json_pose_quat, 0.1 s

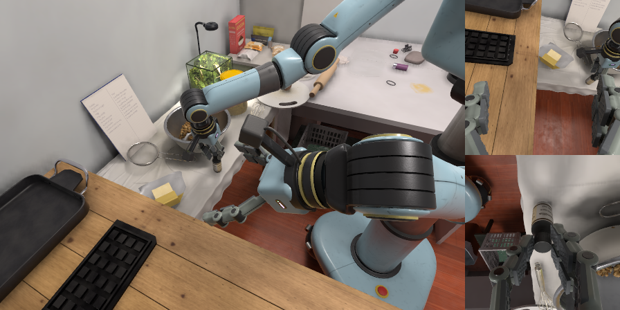R 565 -310 78, -17 -17 -97, 71 -71 0, 20. L 613 21 349, 53 -64 -56, -69 -71 16, 104. Camera 667 271 670, -18 -68 -71, -95 31 -5
{"right": {"position": [0.565, -0.310, 0.078], "rotation": [0.045, 0.917, 0.380, -0.110], "gripper": 0.020}, "left": {"position": [0.613, 0.021, 0.349], "rotation": [0.241, 0.830, -0.298, 0.405], "gripper": 0.104}}

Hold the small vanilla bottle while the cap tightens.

{"right": {"position": [0.563, -0.311, 0.091], "rotation": [0.044, 0.921, 0.372, -0.111], "gripper": 0.000}}
